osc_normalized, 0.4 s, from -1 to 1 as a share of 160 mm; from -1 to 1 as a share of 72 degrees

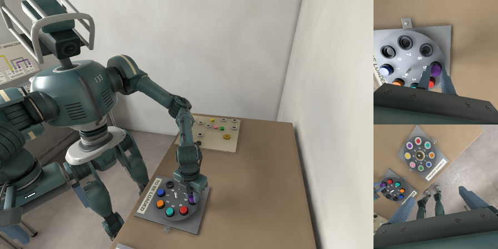R 476 -271 1165, 0 0 -100, -18 -98 0, 110. L 554 69 923, 0 0 -100, 99 12 0, 24. Base. Camera 866 -233 1542, -58 59 -56, 75 66 -9

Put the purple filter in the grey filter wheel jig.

[0.000, 0.000, 0.000, 0.000, 0.000, 0.000, -1.00, 0.001, 0.005, -0.055, 0.000, 0.000, 0.000, 0.69, 0.000, 0.000, 0.000]
